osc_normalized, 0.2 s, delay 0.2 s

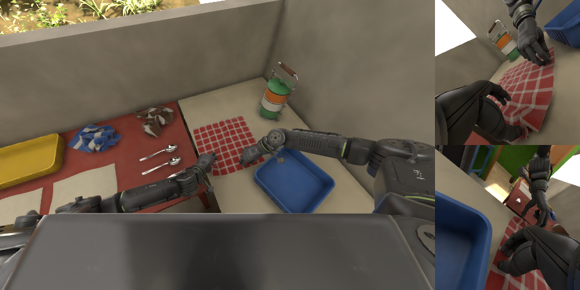R 385 -141 816, 0 0 -100, -22 97 0, 13, tips 12 26 105, 20 53 105, 5 52 105, -8 34 55, -18 33 50. L 378 27 826, 28 -13 -95, -86 42 -31, 47, tips 13 -10 104, 20 -70 105, 5 -69 105, -9 -33 55, -18 -33 50. Base. Head 0 60. Camera 120 0 1453, 50 0 -87, 0 -100 0

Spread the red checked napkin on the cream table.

[-0.003, 0.006, -0.007, 0.000, 0.000, 0.000, 0.67, 0.000, 0.000, 0.000, 0.000, 0.000, 0.000, 0.000, 0.000, 0.000, 0.000, 0.000, 0.000, 0.000, 0.000, 0.000, -0.004, 0.000, -0.011, 0.000, 0.000, 0.000, -0.18, 0.000, 0.000, 0.000, 0.000, 0.000, 0.000, 0.000, 0.000, 0.000, 0.000, 0.000, 0.000, 0.000, 0.000, 0.000, 0.000, 0.000, 0.000, 0.000, 0.000]
